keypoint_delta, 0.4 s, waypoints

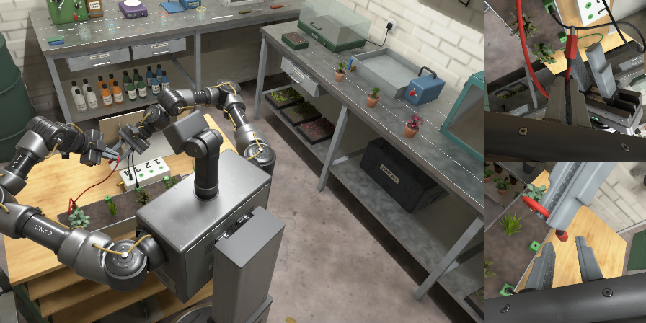R -392 966 991, -70 58 -41, -71 -63 31, 28. L -381 930 955, 54 73 41, -5 -46 89, 4. Base. Camera 1257, 5 69 72, 100 -7 0

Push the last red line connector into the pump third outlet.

R495501487500499499500499499 L501500500499502497499497505 B500500500
